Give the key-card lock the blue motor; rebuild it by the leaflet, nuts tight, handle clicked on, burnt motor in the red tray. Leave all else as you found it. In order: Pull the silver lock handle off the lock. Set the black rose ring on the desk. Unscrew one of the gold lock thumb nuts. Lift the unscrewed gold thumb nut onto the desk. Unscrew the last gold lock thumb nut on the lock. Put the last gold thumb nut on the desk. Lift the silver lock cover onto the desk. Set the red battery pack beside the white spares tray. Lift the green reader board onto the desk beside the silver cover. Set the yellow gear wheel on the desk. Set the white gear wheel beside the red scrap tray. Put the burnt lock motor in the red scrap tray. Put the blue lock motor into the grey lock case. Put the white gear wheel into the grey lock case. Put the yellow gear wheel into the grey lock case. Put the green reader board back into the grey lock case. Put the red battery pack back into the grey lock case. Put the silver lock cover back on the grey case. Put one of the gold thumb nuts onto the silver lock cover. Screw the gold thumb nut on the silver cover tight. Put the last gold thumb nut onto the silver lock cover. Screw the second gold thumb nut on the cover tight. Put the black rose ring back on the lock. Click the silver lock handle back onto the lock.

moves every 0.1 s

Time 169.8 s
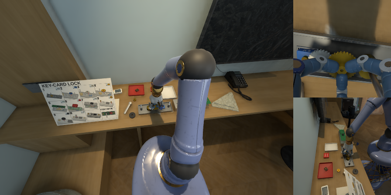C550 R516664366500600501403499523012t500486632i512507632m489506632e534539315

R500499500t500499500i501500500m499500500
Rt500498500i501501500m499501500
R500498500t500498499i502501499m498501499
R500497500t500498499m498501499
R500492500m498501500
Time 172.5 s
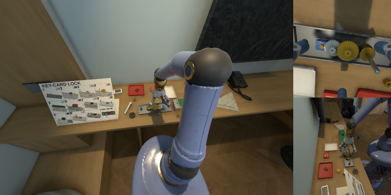C550 R519649366499600501403499523115t500434647i556533647m444533647e536534305

R527487503499502500500t500505500i489494500m510494500
R530491504t500506500i490494500m510494500
R532496503500501499500t500508500i490494500m510494500
R532499503500502499500t500508500i490494500m510494500
R533500504t500509500i490494500m510494500
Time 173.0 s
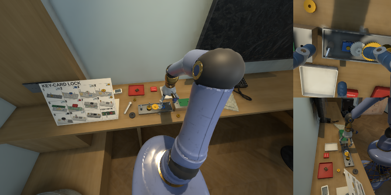C550 R536645369500600501403499526081t500445647i539522647m461523647e541533303

R533501504500502500500t500509500i490494500m510494500
R532502504t500509500i490494500m510494500
R532502503500502499500t500511500i489494500m511494500
R532502504t500512500i491495500m510494500
R532501504500501500500t500512500i495497500m505497500
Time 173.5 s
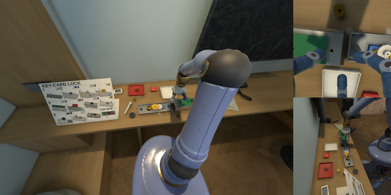C550 R553646371500600500404500528047t500462647i524514647m476514647e546534305

R533501504500501500500t500513500i497498500m503498500
R532501504500502499500t500502499i496498499m504498499
R532502504500502499500t500504498i492495497m508495497
R532502503t500505500i499500500m501500500
R532502503500502500500t500505499i498499499m502499499
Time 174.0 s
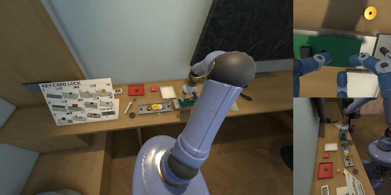C550 R570647374500600500405500531031t500473646i519511646m481511646e553537308

R532501504t500506498i495497498m505497498
R531501504500502499500t500499501i503501501m498501501
R529501503t500499502m496502502
R524502502500501500500i505503502m495503502
R517503502
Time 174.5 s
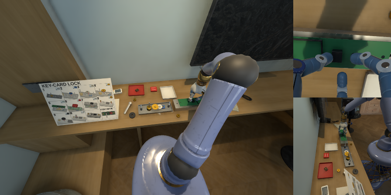C550 R585648376499600500406499533034t500474647i521512646m479512647e559541311

R510504501
hold
R501500500
hold
hold
R499505500500500499500
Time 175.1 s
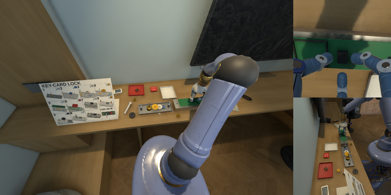C550 R587649376500600500406500533034t500474647i521512647m478513647e561542312

R499510500
R500512500
R500510500
R500506500
hold
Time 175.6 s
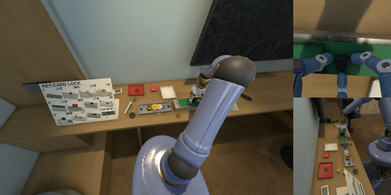C550 R587654376500600500406500533035t500474647i521512647m478513647e561543314

hold
Rt500504500i498499500m502499500
Rt500506500i496498500m504497500
Rt500506500m504497500
Rt500506500i496498500m504497500
Rt500506500i496497500m505498500
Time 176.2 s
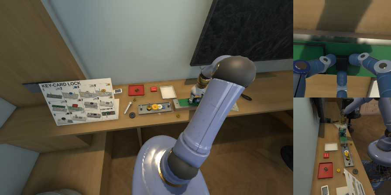C550 R587654376501600500406500533024t500481647i518511647m482510647e561543314

Rt500501499i498499500m505498500
Ri500500499m505498500
Rt500506498i495496498m504497498
Rt500515494i484490492m513492492
Rt500519491i479487488m517490488
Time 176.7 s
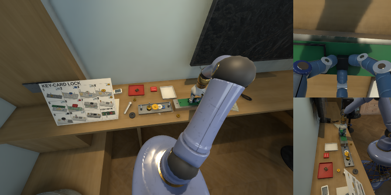C550 R587654376501600500406500533018t500483647i516510647m487508646e561543314

Rt500517492m517490489
hold
hold
R496491499i481486488
R491482499
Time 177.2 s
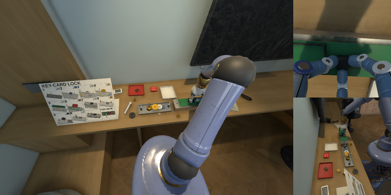C550 R586654376500600500406500533016t500484647i515510646m488507646e561543313

R480479497499500500500
R469483497
R458488496t500518490i479485486m518489488
R453493495t500520489i477483484m520488486
R450495495t500522488i475482482m522487484
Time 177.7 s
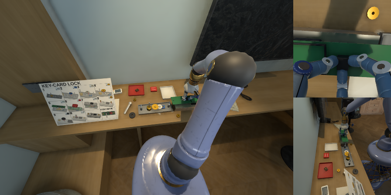C550 R569645374501600499406501533016t500485646i515510646m488507645e552537308

R450496495
R451496495
R451496495499499500500i475481482m521487485
R450496495
R450496495
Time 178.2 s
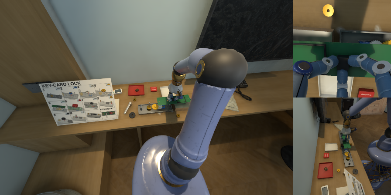C550 R543643370502600498405502532016t500485646i515510646m489507645e542533304

R450496495
R451496495499500501500
R454496496
R459498496
R470502497
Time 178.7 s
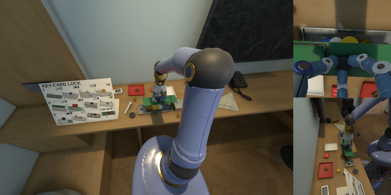C550 R518641367502600497405502532016t500485646i515510646m489507645e535533303

R481506498
R491505499
hold
Rt501522488i475480481m521487486
hold
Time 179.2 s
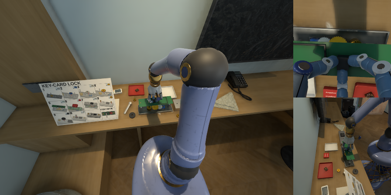C550 R512643366501600497405502532016t500485646i516510646m489507645e534533304

R501500501499500500500
R501500501496500499500
R501500501494500499500
R501502500
R501504500
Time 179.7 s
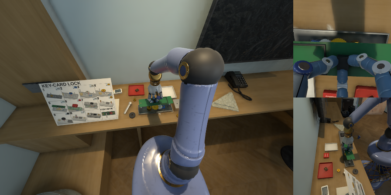C550 R513643366502600491405505532015t500484647i516509646m489507645e534535307

R500505500
R500505500
R500505500t501522488m519487487
R500505500
R500505500
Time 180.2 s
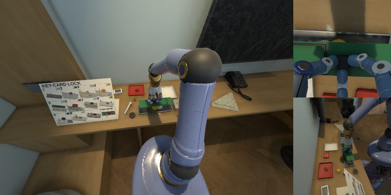C550 R513646366502600491405505532016t500484647i516509646m489507645e534536309

R500505500
R500505500t501522487m519488487
R500505500
R500505500
R500505500
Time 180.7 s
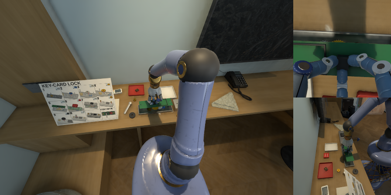C550 R513649366502600491405505532016t500484646i516510646m489507645e533536310

R500505500
R500505500t501522487i474480480
R500505500t501522488
R500505500
R500505500t501522488m518488488
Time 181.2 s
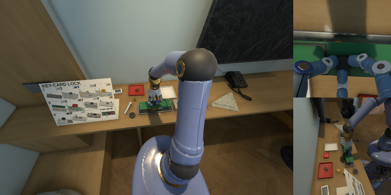C550 R513652366502600491405505532015t500484647i516510646m489507645e533537312

R500505500t501522488i474479480
R500505500t501522487
R500505500t501522487
R500505500t501522487i475479480
R500505500t501522487
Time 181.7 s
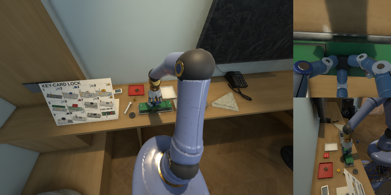C550 R513655366502600491405505532016t500484647i516509646m489507645e533538314

R500505500t501522488
R501505500t501522488
R501505500t501522488m518489489
R500505500t501522487
R500499500t501522488m517489489
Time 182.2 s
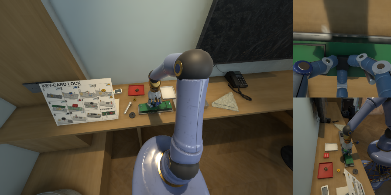C550 R513657366502600492405505532015t500484647i516509646m489507645e533539315

Rt501522487
Rt501522488i476479481
Rt501522487
Rt501522487
Rt502522487
R501500500t501519489i478484484m515491491
Rt501508497i491492495m506496497
R501499500t500499500i500499500m499500500
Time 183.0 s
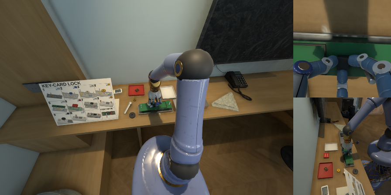C550 R513657366502600492405505532017t500484647i516510647m488507646e533539315

R500499500t500499500i501500500m499500500
Rt500498500i501500500m499500500
Rt500498499i501500499m498501499
Rt500496499i503501499m496502499
R500499500t500494500i505502500m493504501
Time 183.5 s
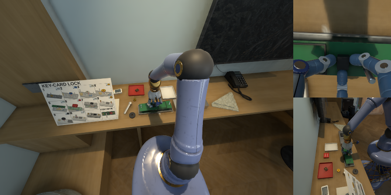C550 R513657366502600491405505532025t500479646i519512646m485509645e533539315

R500497500i505502500
R500488500i502501500
R500478500t500498500m497502500
R500471500t500493500i504502500m493504500
R500468500499501500500t500488500i509505500m489506500
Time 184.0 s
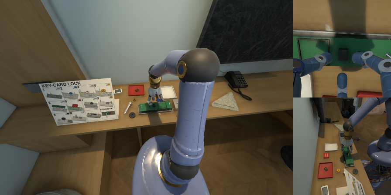C550 R513647366502600492405505532041t500471647i524514646m476514646e534536310

R501473506500503500500t500484500i513508500m485508500
R501481515501505500500i511506500
R502496528501509499500i507504500m493504500
R502510539501513499500
R502520546502516500500
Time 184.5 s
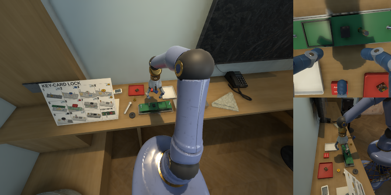C550 R513644380502600492412505547069t500457647i537521646m463521646e533539314

R503523548504517500500
R503525548504516499500
R503526549504517499500
R503526549504517500500
R503525547504516500500
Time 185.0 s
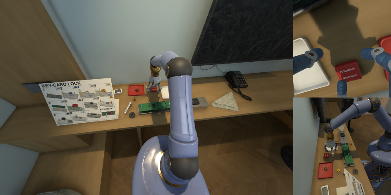C550 R514657405501600496430503572070t500457647i537521646m463521646e530556334

R502523542504514500500
R501518533504511500500
R501510519503507500500
R500504508
R500501502
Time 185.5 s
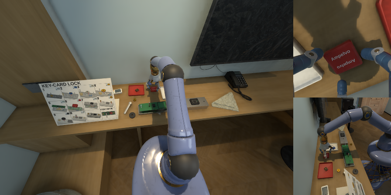C550 R514663417500600499441501581070t500457647i537521646m463521646e528569343

hold
hold
R500506500501500501500
R500514501
R500513501
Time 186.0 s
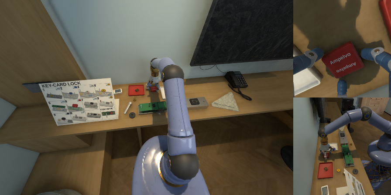C550 R514667417500600500441500581070t500457647i537521646m463521646e529570343

R500506500
hold
Rt500502500i499499500m501499500
Rt500505500i496498500m504498500
Rt500505500
Rt500505500i496498500m504498500
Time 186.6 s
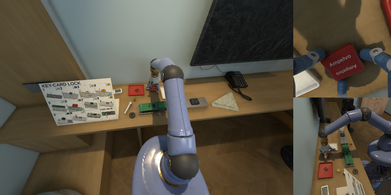C550 R514668417500600500441500581063t500461647i534520647m465520646e529571344

Rt500505500i496497500m504498500
Rt500501500i496497500m504498500
Rt500504499i496497499m504497499
Rt500508497i490494497m509494497
Rt500513496i486492495m514491495
Rt500512497
Rt500511497m513492496
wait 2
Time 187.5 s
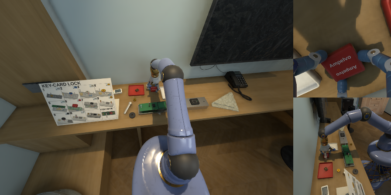C550 R514668417500600500441500581057t500464646i531518646m468519646e529571344

R501488498
R502477493
R505473481
R507477470
R510482460500499500500
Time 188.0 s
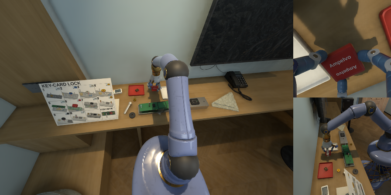C550 R517659410500600501441499581057t500464646i531518646m468519646e530560337

R511487455
R512491453500499500500
R512492451500499501500
R512492451499498501500
R513492452
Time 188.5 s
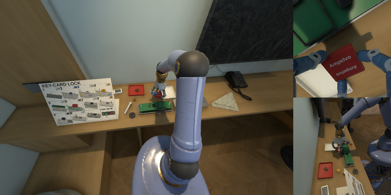C550 R523653386499600502439497579057t500464646i531518646m468519646e535542319

R512494455499499500500
R511497459
R507503470
R504508483
R502507493499499500500
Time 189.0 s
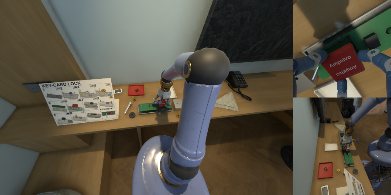C550 R528653368499600502438497579057t500464646i531518646m468519646e537535307

Rm513491496
hold
hold
R500500500500500499500
R500500501
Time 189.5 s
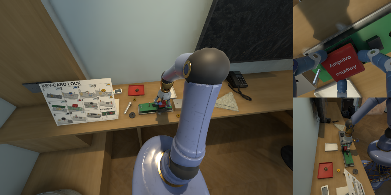C550 R529654367499600502438498578057t500464646i531518646m468518646e537535307

R500501501500500499500
R500503500
R500505500
R500505500
R500505500
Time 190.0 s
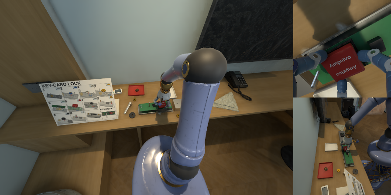C550 R529656368500600502438499578057t500464646i531518646m468518646e536535309

R500505500
R500499500
R500499500
hold
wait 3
Ri488494497m512491496
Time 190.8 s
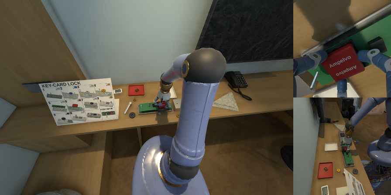C550 R529657368500600502438499578056t500464646i531518646m468518646e536536309

Rt500505499i494497499m506496499
R500499500t500499500i500499500m500500501
Ri501500500m499500500
Rt500499500i501501500m499501500
Rt500498500i502501500m499501499
Rt500498500i502501500m498501500
R500499500t500498500
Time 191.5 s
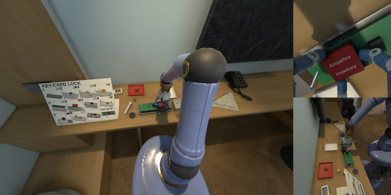C550 R529656368500600502438499578063t500461646i534520646m465520646e536536309

R500496500t500498500i502501500m498501500
R501486500500499500500t500492500i507504500m494504500
R503477500500498499500t500487500i512507500m489506500
R512475500500494498500t500483500i515509500m486508500
R523479502500489497500t500484500i514508500m486508500
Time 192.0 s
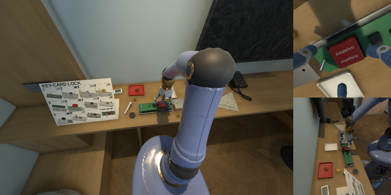C550 R532647368502600503433499574094t500444647i547528647m453527647e537533304

R536487505499483495500t500490500
R545495506498478493500
R549501505498475492500i502501500
R549502505498475491500
R550501506497475491500
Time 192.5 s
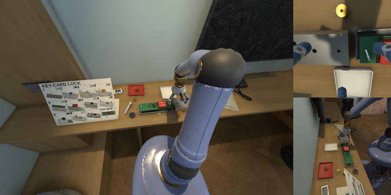C550 R556646372513599503409511540109t500437647i554531647m446531647e542533304

R550501506496476491500
R550502506496476492500
R549503506495475492500
R546506505495477492500
R540509505496481492500
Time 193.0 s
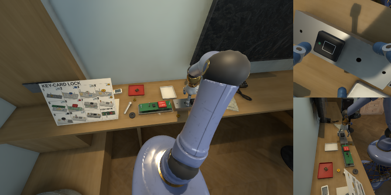C550 R582648375524597503403525497109t500437647i554531647m446531647e550537309

R526515504497487494500
R514518502498493497500
R505512501
R501504500
hold
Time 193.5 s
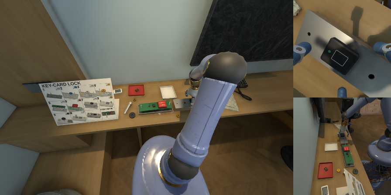C550 R587653376528596504405528488109t500437647i554531647m446531647e553540313

hold
R500508500
R500517500500499499500
R500521501
R500518501
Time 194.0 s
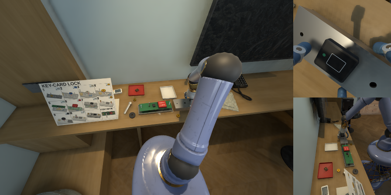C550 R587660376529596504405529487109t500437647i554531647m446531647e553542316

R500510500
hold
R500500499
Rt500504500i497499500m502499500
R500500500t500507500i496497500m504498500
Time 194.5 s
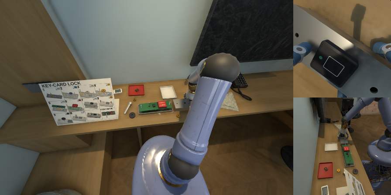C550 R587662376529596504405529487106t500439647i553531647m447531647e554543318

Rt500505500i496497500
Ri496497500m504498500
Rt500501500i495498500m504497500
Ri495498500m504497500
Rt500502500i499500500m504498500
Rt500503500m500501500
Rt500504500m500501500
hold
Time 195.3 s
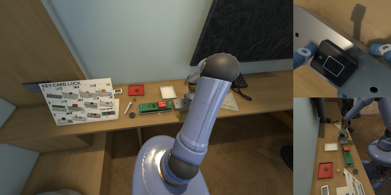C550 R587662376529596504405529487096t500446647i549528646m451528647e554543318

Rt500498500
Rt500514499i479488498m521488498
Rt500531494i459477489m541476489
Rt500543487i446470476m553470476
Rt500540487
Rt500534489i446475475m553477476
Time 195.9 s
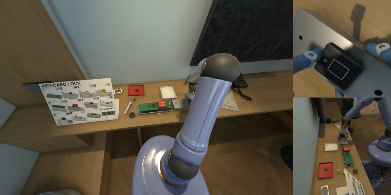C550 R587662376528596504405528487081t500458645i547522646m454521646e554543318

Rt500530490i445476475m554478476
Rm554479476
Ri445477475
R500500500m555480476
R501498500500500500500
R502494500t500529490i444477474m555480475
R502486500500500500500
R501478500t500527491i444477474m556480474
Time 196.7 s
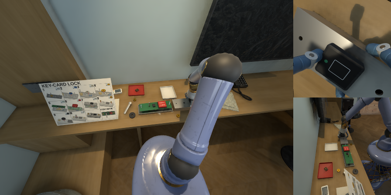C550 R588659376528596503405528487080t500459645i547523646m454523646e554542316

R500472500i445478475
R499469500t500526492i445479476
R499469499
R499470499t500525493m556480475
R495472500
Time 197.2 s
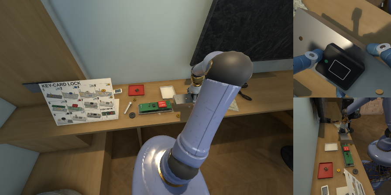C550 R588644376528596504405528487080t500459645i547523646m455523646e552537309

R489474501
R477480502t500524493i444480476m556481475
R466486504
R457492505500499500500
R452496505t500522494i443481476m556482475
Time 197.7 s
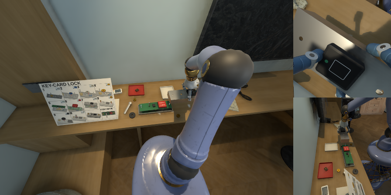C550 R576636377528596504405528487080t500459645i547524646m455524646e546534304

R450499505501499501500
R451500505
R452499504500499501500t500521494i443481475m556483476
R455499504
R463499504500499501500t500520494i442482475
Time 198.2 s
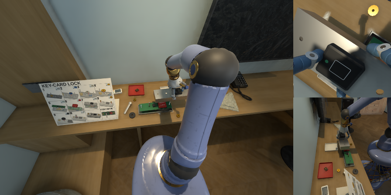C550 R549635379528596505405528485081t500460645i547524646m455524646e539534305

R472499503
R485499501t500519495m556483475
Ri442482475m557484475
Rt500518496
Rt500517496
